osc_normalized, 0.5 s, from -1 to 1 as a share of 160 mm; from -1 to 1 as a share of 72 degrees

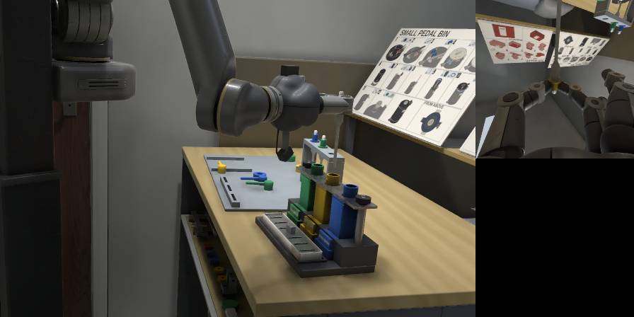R 332 -535 1119, 100 0 -1, 0 100 -2, 9, tips 0 -17 175, 30 95 176, 0 15 177, -30 102 174. Base. Camera -450 -1146 1234, 64 73 -24, 76 -65 6

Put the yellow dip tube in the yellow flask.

[-0.003, -0.007, -0.040, 0.023, -0.005, 0.003, 1.00, 0.000, 0.000, 0.000, 0.000, 0.000, 0.000, 0.000, 0.000, 0.000, 0.000, 0.000, 0.000, 0.000, 0.000, 0.000]
